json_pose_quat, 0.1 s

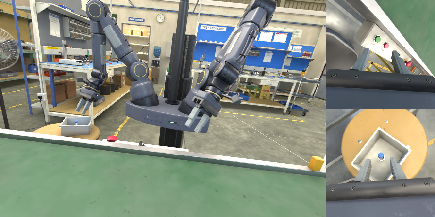R 237 -436 761, 53 -15 -84, -27 -96 0, 42. L 359 172 857, 40 -34 -85, 65 -55 53, 50. Camera 908 201 1089, -92 -25 -31, -29 95 10
{"right": {"position": [0.237, -0.436, 0.761], "rotation": [0.040, 0.949, -0.130, 0.283], "gripper": 0.042}, "left": {"position": [0.359, 0.172, 0.857], "rotation": [0.248, 0.872, 0.406, 0.116], "gripper": 0.050}}

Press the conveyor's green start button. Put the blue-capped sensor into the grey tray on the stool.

{"right": {"position": [0.228, -0.434, 0.774], "rotation": [0.040, 0.950, -0.130, 0.283]}, "left": {"position": [0.359, 0.172, 0.858], "rotation": [0.249, 0.872, 0.406, 0.116]}}
